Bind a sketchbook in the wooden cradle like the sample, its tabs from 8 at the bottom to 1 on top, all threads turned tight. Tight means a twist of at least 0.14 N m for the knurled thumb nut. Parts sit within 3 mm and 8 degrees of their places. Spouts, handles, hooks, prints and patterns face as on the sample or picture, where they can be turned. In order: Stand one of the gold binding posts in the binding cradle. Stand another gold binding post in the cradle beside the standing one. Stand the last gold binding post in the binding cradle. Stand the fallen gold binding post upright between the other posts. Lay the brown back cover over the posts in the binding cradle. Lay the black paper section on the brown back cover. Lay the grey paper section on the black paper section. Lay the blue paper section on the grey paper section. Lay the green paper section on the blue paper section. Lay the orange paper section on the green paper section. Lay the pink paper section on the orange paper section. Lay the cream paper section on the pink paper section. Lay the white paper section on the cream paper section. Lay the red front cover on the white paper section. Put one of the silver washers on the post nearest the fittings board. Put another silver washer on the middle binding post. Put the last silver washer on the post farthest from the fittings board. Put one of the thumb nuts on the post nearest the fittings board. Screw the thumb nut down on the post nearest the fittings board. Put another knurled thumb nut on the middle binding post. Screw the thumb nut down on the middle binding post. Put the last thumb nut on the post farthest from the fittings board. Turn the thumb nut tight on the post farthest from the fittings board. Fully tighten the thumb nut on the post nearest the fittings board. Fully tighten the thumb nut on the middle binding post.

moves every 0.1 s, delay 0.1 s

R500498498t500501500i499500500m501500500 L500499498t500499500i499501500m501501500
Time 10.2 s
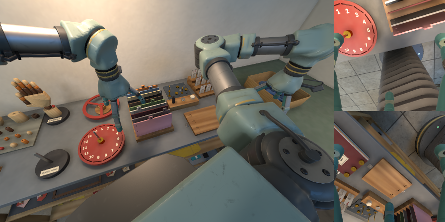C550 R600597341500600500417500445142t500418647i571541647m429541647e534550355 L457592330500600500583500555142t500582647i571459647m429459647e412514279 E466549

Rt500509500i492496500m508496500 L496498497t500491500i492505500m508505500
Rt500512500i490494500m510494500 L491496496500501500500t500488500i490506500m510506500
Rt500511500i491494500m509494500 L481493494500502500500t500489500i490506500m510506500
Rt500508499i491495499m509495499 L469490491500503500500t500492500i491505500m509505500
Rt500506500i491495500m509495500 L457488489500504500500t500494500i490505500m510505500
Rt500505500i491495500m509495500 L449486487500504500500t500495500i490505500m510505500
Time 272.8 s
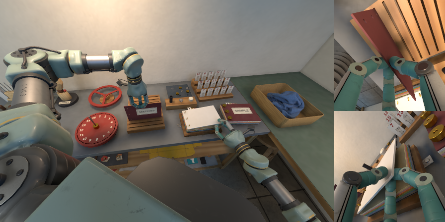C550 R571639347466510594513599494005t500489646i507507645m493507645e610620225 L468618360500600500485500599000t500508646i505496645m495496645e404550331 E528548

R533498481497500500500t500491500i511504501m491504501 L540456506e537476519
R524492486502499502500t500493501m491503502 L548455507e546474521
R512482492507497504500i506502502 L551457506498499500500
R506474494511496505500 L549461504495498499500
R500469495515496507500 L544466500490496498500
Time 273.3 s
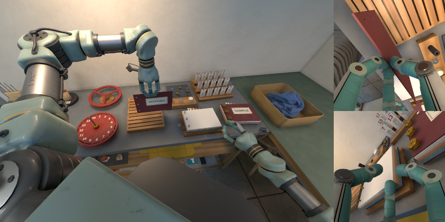C550 R581637342466514593513599490025t500479646i517511646m483511646e618613220 L484601363500600500485500599000t500508646i505496645m495496645e418541338 E528548

R493470494518495509500 L538471495485494497500i471521471
R484475493520495510500 L534475491481493497500
R478480492521495511500 L531478489478493497500
R473483492521495511500 L530479488477493496500
R471485493521495511500 L529480488477492496500
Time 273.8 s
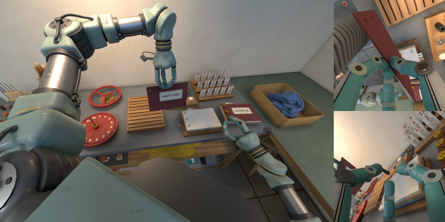C550 R576625339459483589499598518026t500479646i518511647m482511646e599630216 L502588360505597475477526594000t500508646i505496646m495496645e438535343 E528548

R470485494521494510500 L528480488477492496500
R470484494521494510500 L528481487477492496500
R470484494521494510500 L528481487478492496500i472522471
R470484493521494511500 L526483488480493496500
R470484494520495511500 L521485490483494497500
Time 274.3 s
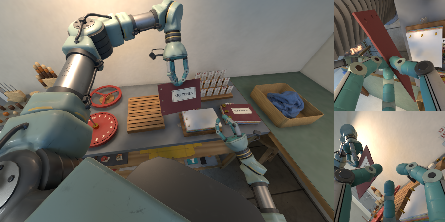C550 R565619337456455578484589543026t500479646i518511647m482511646e584637221 L513580355513584448470554579000t500508646i505496646m495496645e448537344 E528548

R470483495520495510500 L515489492487495498500
R472482497517495509500e476498529 L509492494492497499500
R476480501514496507500e482496527
R481481505509497505500 L502498497
R487483507
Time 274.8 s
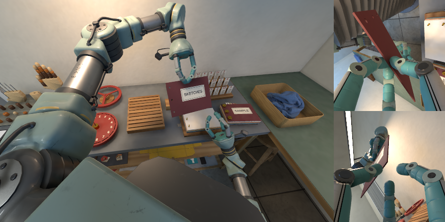C550 R553611335460430559469571563026t500479646i518511647m482511646e571638231 L520576352519573435466567566000t500508646i505496646m495496645e454538345 E528548

R492488505
R497493502
R499496500
hold
hold
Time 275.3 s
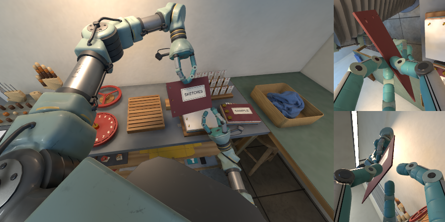C550 R550607337460427556466568565026t500479646i518511647m482511646e569637235 L520576352519573435467568566000t500508646i505496646m495496645e455539345 E528548

hold
Lt499473481i473523472
hold
L500499497
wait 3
R497494503503501500500t500504500i496498500m503498500
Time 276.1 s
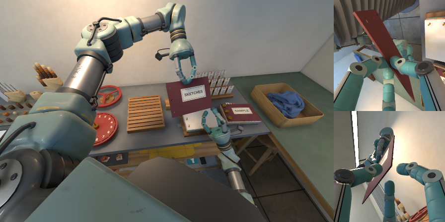C550 R550607337460427556466568565026t500479646i518511647m482511646e569637235 L520576352519573435467568566000t500508646i505496646m495496645e454539345 E528548

R494489508505502500500i496497500e498494517
R492485510t500504500i496497500m503498500
R493485510t500504500i496497500m504498500
R495488506t500504500i495497500m504498500 Lt499473481
Rt500504500m504498500 L500498497t499473481
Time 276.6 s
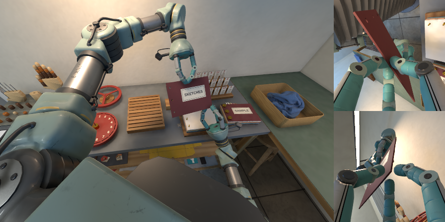C550 R548603340461425553468565569018t500484646i514508647m485509646e568636239 L520576352519573435467568566000t500508646i505496646m495496645e454539345 E528548

Rt500504500i495497500m504498500 Lt499473481i473523472
R500498499t500504500i495497500m504498500 Lt499473481
Rt500504500i495497500m504497500 Lt499473480
Rt500499500i499500499m504497500 Lt499473480
Rt500499500m504497500 Lt499473480
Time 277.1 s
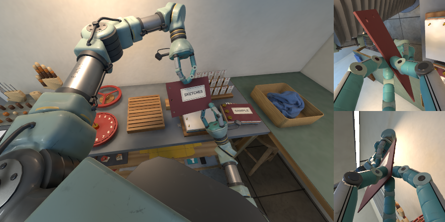C550 R547602341461425553468565569005t500489647i508505648m491506647e567636240 L520576352519573435467568566000t500509646i505496646m495496645e454539345 E528548

Rm505497500 Lt499473480
Rt500506497i493496496m506496496 Lt499473481
Rt500517491i480488487m518489486 Lt499473481
Rt500526483i470482474m529483473 Lt499485491i485512488m516510488
R501500497t500528481i468481470m532481469 L500500497t500500499i499500500m501500500
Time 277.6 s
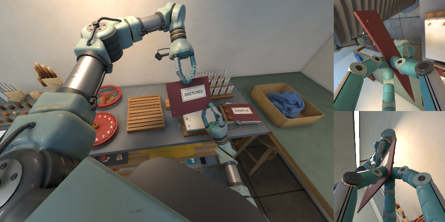C550 R547602341461425553468565569001t500489646i506504645m494504646e567636240 L520576351519573435467568566000t500509646i505496646m495496645e454539345 E528548

R501501496m531482470 L500499498t500501500i501499500m499499500
R501502496t500526482 L499496500t500502500i502499500m498499500
R503503497499500499500 L499492503t500502499i503499499m497499499
R506505498496501498500 L498488507t500507500i508496500m494497500
R511510499491502497500 L497487508t500509500i508496500m492497501
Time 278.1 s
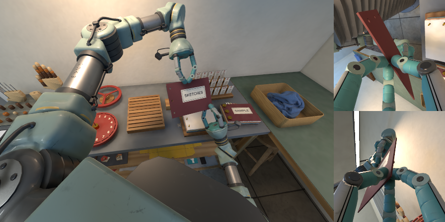C550 R547603341461425554468566568000t500491645i505503645m495503645e568636239 L520575352519573435467568566006t500513646i508494646m492494645e455537345 E528548

R517516501485503496500 L498488507t500506501
R522521502481505494500 L498491504m495498501
R524524502478505493500 Lt500499500
R525526503477506493500
R525526503476506493500 L500498498
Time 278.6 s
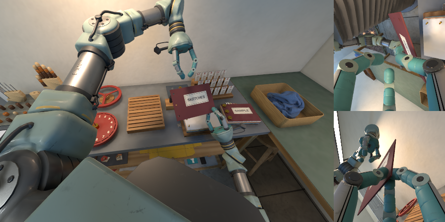C550 R555612343459444572477583552000t500491645i505503645m495503645e577637229 L519572356519573435467568566022t500519647i516490646m484491646e457535344 E528548

R525527504476506493500 Li501500500
R524526504476505492500
R525525504477505492500
R524525504477505492500
R523526504479505494500
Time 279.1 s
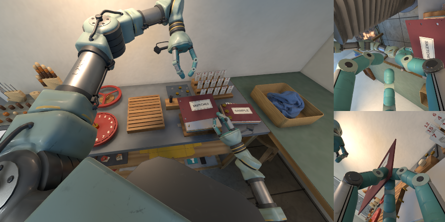C550 R564623345461474588489596524000t500491645i505503645m495504645e590634223 L519571356519573435467568566022t500519646i516490646m484490646e458535344 E528548

R519527503483505495500
R513525501488503496500
R506520500
R502512499497501499500
hold
